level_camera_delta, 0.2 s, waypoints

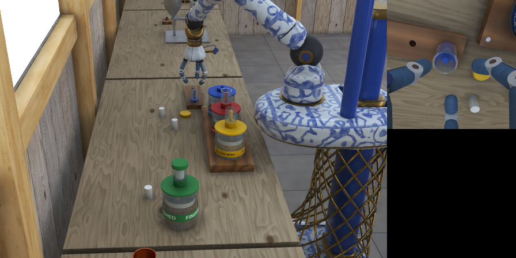R 7 842 2022, 1 100 0, -27 0 -96, 55, tips 0 -36 147, 31 18 147, -31 17 146. Base. Camera 1749, 0 47 88, 100 0 0

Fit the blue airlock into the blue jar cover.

R499517509501500501499t500500500i500500500m500500500 B500501500
